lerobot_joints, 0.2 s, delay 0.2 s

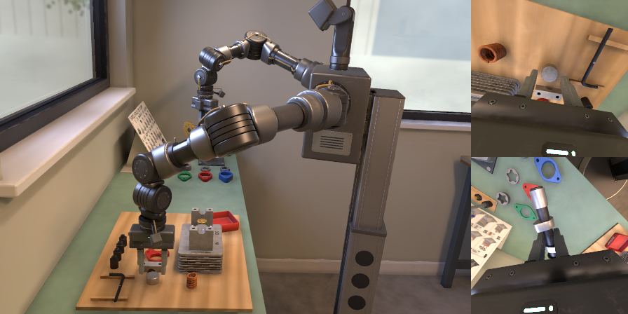R joints 114 21 -118 91 -71 21 -87, 571 -203 1126, 0 0 -100, -90 43 0, 18. L joints 90 62 -122 82 -58 4 38, 471 551 911, 0 0 -100, 96 28 0, 46. Torso joints 849. Base. Camera 80 1431 1533, 20 -93 -30, -97 -22 6
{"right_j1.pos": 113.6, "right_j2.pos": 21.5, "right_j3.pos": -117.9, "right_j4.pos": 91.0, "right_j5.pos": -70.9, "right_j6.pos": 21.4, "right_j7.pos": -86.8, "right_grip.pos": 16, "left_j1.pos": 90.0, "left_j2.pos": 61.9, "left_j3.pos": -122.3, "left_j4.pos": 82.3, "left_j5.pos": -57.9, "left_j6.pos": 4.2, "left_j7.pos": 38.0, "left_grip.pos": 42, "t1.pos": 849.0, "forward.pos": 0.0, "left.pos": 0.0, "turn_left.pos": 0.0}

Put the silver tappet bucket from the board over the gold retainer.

{"right_j1.pos": 113.8, "right_j2.pos": 21.7, "right_j3.pos": -117.7, "right_j4.pos": 91.4, "right_j5.pos": -70.9, "right_j6.pos": 21.4, "right_j7.pos": -86.6, "right_grip.pos": 7, "left_j1.pos": 88.4, "left_j2.pos": 61.6, "left_j3.pos": -122.3, "left_j4.pos": 81.4, "left_j5.pos": -56.5, "left_j6.pos": 4.1, "left_j7.pos": 37.7, "left_grip.pos": 42, "t1.pos": 849.2, "forward.pos": 0.0, "left.pos": 0.0, "turn_left.pos": 0.0}
